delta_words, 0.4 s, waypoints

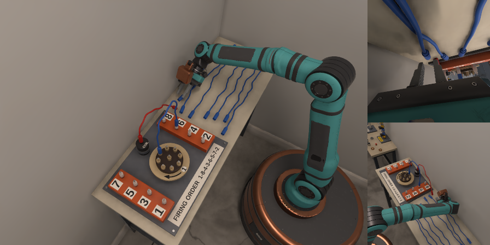R 8 975 787, -49 65 -58, 76 0 -65, 24. Camera 1014, 2 84 54, 100 -2 0

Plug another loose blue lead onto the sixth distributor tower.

R right 1 down 21 tipaway 0
